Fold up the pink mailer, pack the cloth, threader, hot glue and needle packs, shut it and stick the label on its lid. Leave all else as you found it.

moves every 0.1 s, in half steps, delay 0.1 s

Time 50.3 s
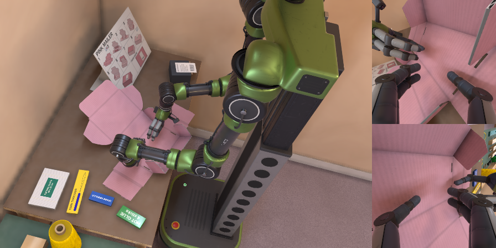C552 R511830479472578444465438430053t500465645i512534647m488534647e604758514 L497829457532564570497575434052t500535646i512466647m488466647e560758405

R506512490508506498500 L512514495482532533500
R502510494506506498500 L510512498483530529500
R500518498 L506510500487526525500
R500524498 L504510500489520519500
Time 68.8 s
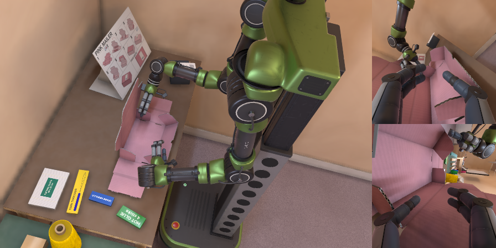C552 R495816501475543413504411455053t500464645i512534647m488534647e588759512 L520816454510519598545587478033t500526646i512476646m488476646e586757403

L460506506503490478500
L452500506505486470500
L446500507504482464500
Rt500486500 L442504507506480462500
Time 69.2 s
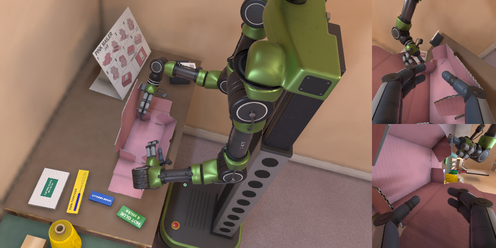C552 R495816501475543413504411455054t500464645i512534647m488534647e588759512 L514817454506517598556581483031t500524646i512476646m488476646e580758403

L440506505506480460500t500502500
L440512505508480460500
L442516505508480460500t500503500
L444520507508480462500
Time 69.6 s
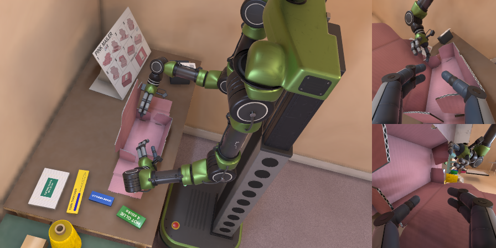C552 R495816501475543413504411455054t500463646i512534647m488534647e588759512 L505817455499514599574566492031t500524645i512476646m488476646e570759403

Rt500487500 L446524507508480462500t500504500
L450526506506480464500t500505500
R502516500 L456528504506482466500
L464528504507484472500
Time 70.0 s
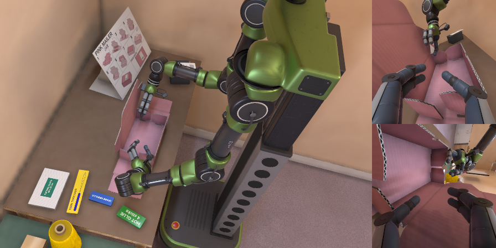C552 R495816501475543413504411455054t500464646i512534647m488534647e588759512 L497819455492512599586551501031t500524645i512476646m488476646e560758403

L472526503505486476500t500505501
Rt500487500 L480528503501490476500
L488524503497496472500
L494520500494498468500t500499500
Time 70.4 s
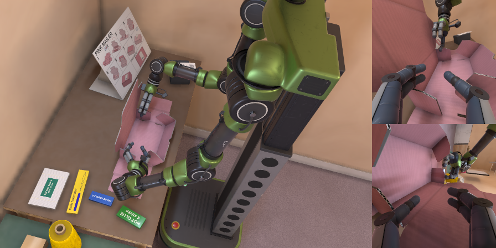C552 R495816501475543413504411455054t500464646i512534647m488534647e588759512 L492823456486512598594534510036t500529646i512476646m488476646e552757402

Rt500488500 L496518500492500468500t500497500
L498514502495500476500
Lt500497499i500501500m500502500
Lt500494498i500504499m500504499
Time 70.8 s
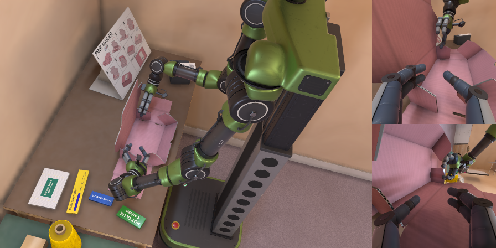C552 R495816501475543413504411455054t500464646i512534647m488534647e588759512 L491825455487516598597521509034t500526646i512476646m488476646e546756402

hold
Rt500488499 Lt500498500i500502500m500503500
L502512500500500492500i500499500m500501500
Lt500502501
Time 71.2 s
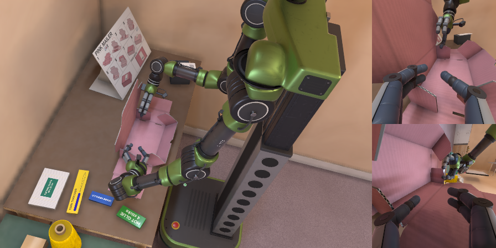C552 R495816501475543413505411455053t500464645i512534647m488534647e588759512 L491825456487517598597521509027t500522644i512479646m488477646e546756402

Rt500488500 Li500498500
hold
L500504502t500502500m500501500
L496490502
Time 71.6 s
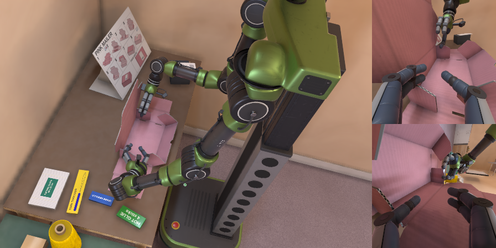C552 R495816501475543413505411455053t500465645i512534647m488534647e588759512 L491825455488517598598520509029t500523645i512477646m488476646e546756402

L496472502i500499500
L496456502m500500501
L500450504500500502500t500501501i500498501
L504460510499500512500m500499500
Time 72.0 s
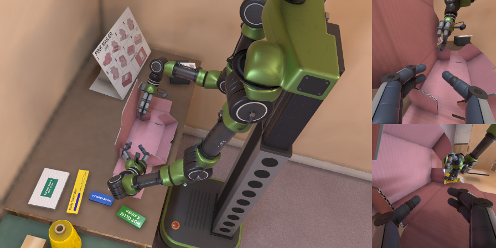C552 R495816501475543413504411455053t500465645i512534647m488534647e588759512 L491820456488518598598518509031t500525645i512477646m488476647e549757402

L506474510499500518500
hold
L502494504
hold
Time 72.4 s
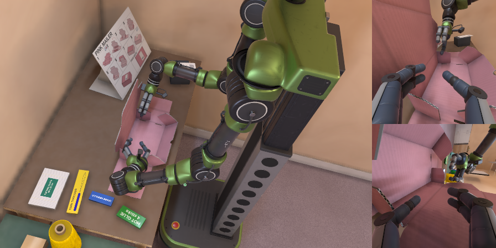C552 R495816501475543413504411455053t500465645i512534647m488534647e588759512 L491816457487518598596525509033t500526646i512475647m488476647e556758403

hold
hold
R500500502500500500500
hold
hold
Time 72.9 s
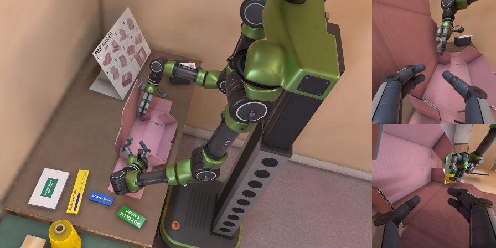C552 R495816501475543413504411455053t500465645i512534647m488534647e588759512 L492816457486517598596526509033t500526646i512475647m488476646e556758403

hold
Rt500495500
Rt500498501
Rt500499501 L502498500
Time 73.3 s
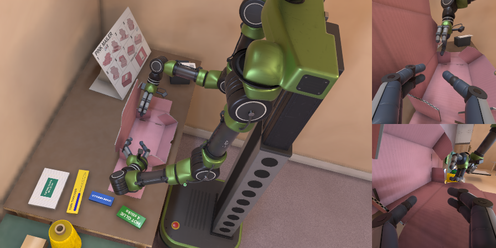C552 R495816502475544414504412453060t500457646i512534647m488534647e589759512 L491816457487517598596526509033t500526646i512475647m488476646e556758403

R502514496492500500500t500501500 L510488500499502512500
R504522494486498501500t500501500 L520476499499506526500
R504524494t500501500 L542468496498512538500
L560468495498518544500
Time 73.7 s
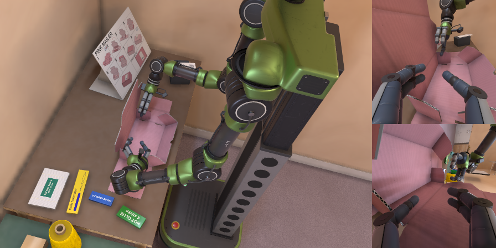C552 R495816502475543413504411455054t500463646i512534647m488534647e589759512 L492814457487517598595530508033t500526646i512475647m488476646e559758403

R504520496492500500500t500494500 L576476494498522544500
Rt500491500 L584488496498524544500
Rt500489500 L584502498496524542500
Rt500487500 L578514500496524542500
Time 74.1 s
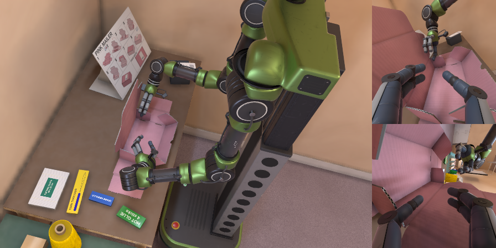C552 R495817502474542413505410456047t500471645i512534647m488534647e588759512 L503810456493516598585552498033t500526646i512475647m488476646e571759403

Rt500486500 L564520501494524542500
Rt500485500 L550526500492524542500
Rt500484500 L538526500492522540500
Rt500483500 L528524499492520538500
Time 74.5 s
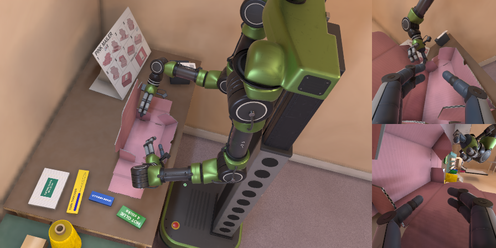C552 R495817502474542413505410456048t500470645i512534647m488534647e588759512 L515813456502518598569570486033t500526646i512475647m488476646e581758403

Rt500483500 L520520499492516532500
Rt500482500 L516514499493514524500
Rt500482500 L510508500495508516500
Rt500481500
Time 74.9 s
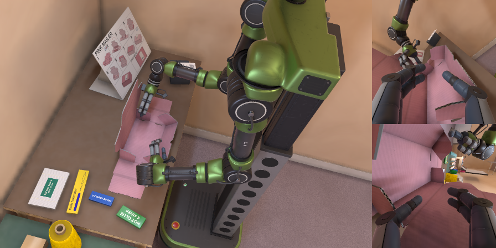C552 R495816501474542413505411456049t500468645i512534647m488534647e588759512 L519816455508523597553581476033t500526646i512475647m488476646e585757402

Rt500481500
Rt500481500 L498502502
Rt500481500
Rt500480500
Rt500480499
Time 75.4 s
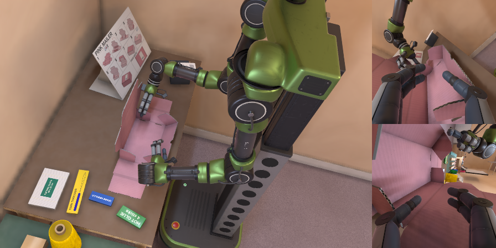C552 R495816501474542413505411455052t500466646i512534647m488534647e588759512 L520817455509524597549583475033t500526646i512475647m488476646e586757402

hold
L496502504
Rt500481499 L494502504
hold
Rt500481499
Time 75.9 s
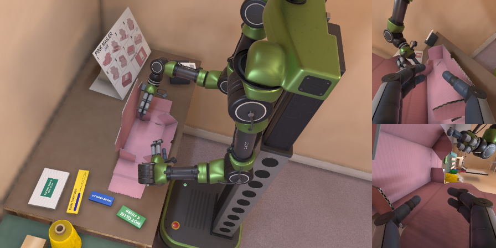C552 R495816501474542413505411455053t500465645i512534647m488534647e588759512 L520817455509524597549583475033t500526646i512475647m488476646e586757402

hold
hold
R504520498 L486506505500500498500
R504516498t500480499 L474512505500498494500
L462510506501494486500
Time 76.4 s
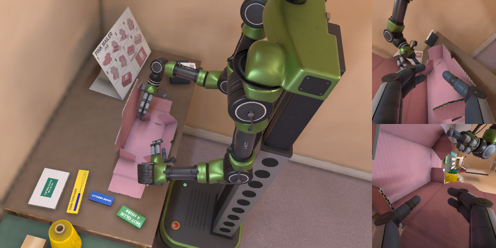C552 R495816501474542413505411455053t500465645i512534647m488534647e588759512 L519817455509524597549583475033t500526646i512475647m488476646e585757402

L454506504503488476500
Rt500482499 L446502503504482468500
Rt500484499 L442504503504478462500t500502500
L440508503506478460500
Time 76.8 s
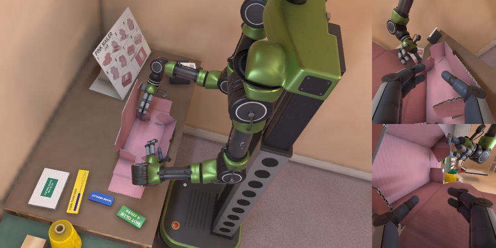C552 R495816501474542413505410456056t500462646i512534647m488534647e588759512 L513818456506523597560577478031t500523646i512475647m488476646e578758402

Rt500485499 L440510503506478460500t500504500
Rt500486499 L442514503508478462500
L444518503506478462500t500505500
Rt500486499 L450520502506480466500
